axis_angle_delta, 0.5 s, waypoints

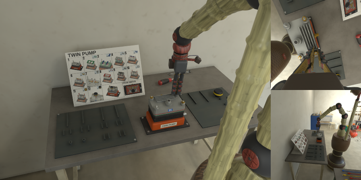R 531 90 973, 0 -1 -100, 99 -15 0, 12. Base. Camera -275 417 1582, 80 -12 -59, -15 -99 0

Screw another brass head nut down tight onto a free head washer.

position: 0.4 -0.6 -0.1; rotation: 0.00 -0.01 -1.00 65.8; gripper: 0.2
base: 0.0 0.0 0.0
